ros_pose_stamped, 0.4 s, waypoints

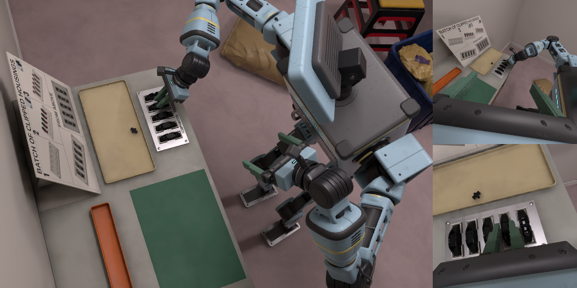R 463 -370 48, 56 -9 -82, -17 -99 0, 18. L 414 79 458, 15 -83 -54, -98 -19 2, 110. Base. Camera 891 389 1515, -32 -32 -89, -86 49 13
right_pose: {position: {x: 0.4631, y: -0.3698, z: 0.0479}, orientation: {x: 0.952, y: -0.082, z: 0.295, w: 0.023}}
right_gripper: {position: 0.0180}
left_pose: {position: {x: 0.4137, y: 0.0786, z: 0.4583}, orientation: {x: 0.681, y: -0.554, z: 0.362, w: 0.312}}
left_gripper: {position: 0.1100}
base: {forward: 0.0000, left: 0.0000, turn_left: 0.000}

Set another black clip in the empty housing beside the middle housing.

right_pose: {position: {x: 0.4657, y: -0.3707, z: 0.0466}, orientation: {x: 0.952, y: -0.081, z: 0.294, w: 0.023}}
right_gripper: {position: 0.0119}
left_pose: {position: {x: 0.4140, y: 0.0786, z: 0.4583}, orientation: {x: 0.681, y: -0.554, z: 0.362, w: 0.312}}
base: {forward: 0.0002, left: 0.0000, turn_left: 0.000}
